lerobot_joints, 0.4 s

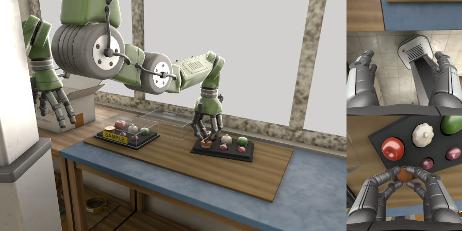R joints 35 -13 70 37 37 -114 129, 433 -441 61, 0 0 -100, -58 -81 0, 9, tips 18 -14 146, 18 10 146, -18 11 145, -18 -11 145. L joints -31 -56 84 83 128 141 -143, 314 46 159, 1 -5 -100, -50 -86 3, 126, tips 18 74 147, 18 -74 147, -18 -74 147, -18 74 147. Torso joints 714. Base. Camera -479 -357 455, 94 4 -33, 4 -100 2
{"right_j1.pos": 34.5, "right_j2.pos": -13.5, "right_j3.pos": 69.8, "right_j4.pos": 36.7, "right_j5.pos": 37.4, "right_j6.pos": -113.7, "right_j7.pos": 128.7, "right_grip.pos": 7, "right_thumb_x.pos": 18.3, "right_thumb_y.pos": -14.2, "right_thumb_z.pos": 145.5, "right_index_x.pos": 18.4, "right_index_y.pos": 10.3, "right_index_z.pos": 146.0, "right_middle_x.pos": -18.4, "right_middle_y.pos": 11.2, "right_middle_z.pos": 145.4, "right_ring_x.pos": -18.4, "right_ring_y.pos": -10.8, "right_ring_z.pos": 145.4, "left_j1.pos": -31.1, "left_j2.pos": -55.9, "left_j3.pos": 83.7, "left_j4.pos": 83.5, "left_j5.pos": 127.6, "left_j6.pos": 140.7, "left_j7.pos": -142.9, "left_grip.pos": 100, "left_thumb_x.pos": 18.4, "left_thumb_y.pos": 74.0, "left_thumb_z.pos": 146.6, "left_index_x.pos": 18.4, "left_index_y.pos": -74.1, "left_index_z.pos": 146.5, "left_middle_x.pos": -18.4, "left_middle_y.pos": -74.1, "left_middle_z.pos": 146.5, "left_ring_x.pos": -18.4, "left_ring_y.pos": 74.1, "left_ring_z.pos": 146.5, "t1.pos": 713.8, "forward.pos": 0.0, "left.pos": 0.0, "turn_left.pos": 0.0}

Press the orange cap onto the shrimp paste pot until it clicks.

{"right_j1.pos": 34.5, "right_j2.pos": -13.5, "right_j3.pos": 69.8, "right_j4.pos": 36.7, "right_j5.pos": 37.4, "right_j6.pos": -113.6, "right_j7.pos": 128.6, "right_grip.pos": 32, "right_thumb_x.pos": 18.3, "right_thumb_y.pos": -28.9, "right_thumb_z.pos": 146.5, "right_index_x.pos": 18.4, "right_index_y.pos": 27.8, "right_index_z.pos": 146.3, "right_middle_x.pos": -18.4, "right_middle_y.pos": 28.0, "right_middle_z.pos": 146.5, "right_ring_x.pos": -18.4, "right_ring_y.pos": -28.2, "right_ring_z.pos": 146.5, "left_j1.pos": -31.1, "left_j2.pos": -55.9, "left_j3.pos": 83.6, "left_j4.pos": 83.6, "left_j5.pos": 127.7, "left_j6.pos": 140.6, "left_j7.pos": -142.8, "left_grip.pos": 100, "left_thumb_x.pos": 18.4, "left_thumb_y.pos": 74.0, "left_thumb_z.pos": 146.6, "left_index_x.pos": 18.4, "left_index_y.pos": -74.1, "left_index_z.pos": 146.5, "left_middle_x.pos": -18.4, "left_middle_y.pos": -74.1, "left_middle_z.pos": 146.5, "left_ring_x.pos": -18.4, "left_ring_y.pos": 74.1, "left_ring_z.pos": 146.5, "t1.pos": 714.0, "forward.pos": 0.0, "left.pos": 0.0, "turn_left.pos": 0.0}
